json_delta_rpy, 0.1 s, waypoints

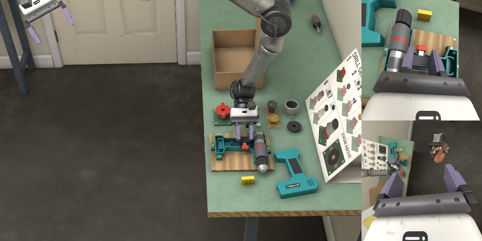R 410 -5 605, 26 57 -78, 65 -70 -30, 94. L 152 511 71, 78 27 -56, 33 -94 0, 35. Base. Camera 1435 746 1453, -66 -25 -71, -32 95 -3

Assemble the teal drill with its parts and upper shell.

{"right": {"position": {"x": -0.1, "y": -1.4, "z": 0.1}, "rotation": {"roll": -0.1, "pitch": 0.0, "yaw": 0.0}}, "left": {"position": {"x": -0.2, "y": -1.2, "z": 3.3}, "rotation": {"roll": 0.4, "pitch": 0.4, "yaw": -0.1}, "grip": 0.01}, "base": {"forward": -0.1, "left": 0.1, "turn_left": 0.0}}
